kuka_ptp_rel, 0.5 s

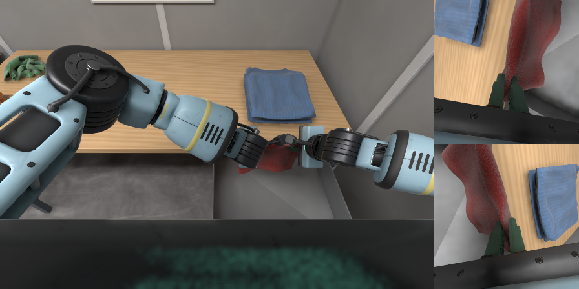R joints 68 57 -86 115 29 -52 -17, 488 -239 917, 63 16 -76, 77 -1 64, 9. L joints 99 -7 -124 86 45 -56 26, 488 -101 914, 62 -16 -77, -78 1 -63, 9. Torso joints 516. Base. Head 0 52. Camera 88 0 1434, 62 0 -79, 0 -100 0

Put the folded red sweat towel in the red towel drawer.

R: PTP_REL {A1 -11.59, A2 -3.25, A3 1.62, A4 -11.31, A5 -22.23, A6 11.08, A7 10.14}
R: GRIP(5.4)
L: PTP_REL {A1 -18.02, A2 -2.52, A3 3.32, A4 -14.95, A5 -20.92, A6 -2.27, A7 -1.32}
L: GRIP(5.3)
